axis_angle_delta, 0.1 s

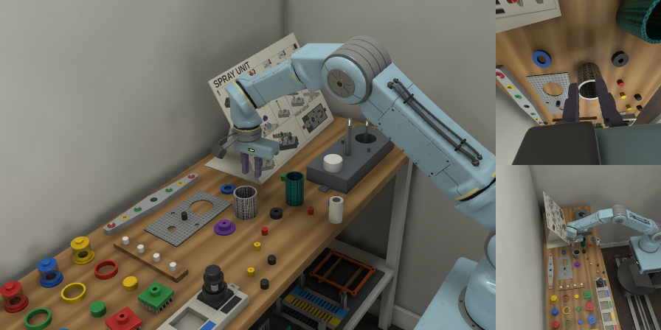R 683 -29 99, 0 5 -100, -99 -10 0, 24. Base. Camera -19 835 807, 53 -66 -53, -79 -61 -4

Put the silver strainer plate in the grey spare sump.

position: 2.6 4.2 -0.5; rotation: 0.10 -0.01 -1.00 8.7
base: 0.0 0.0 0.0
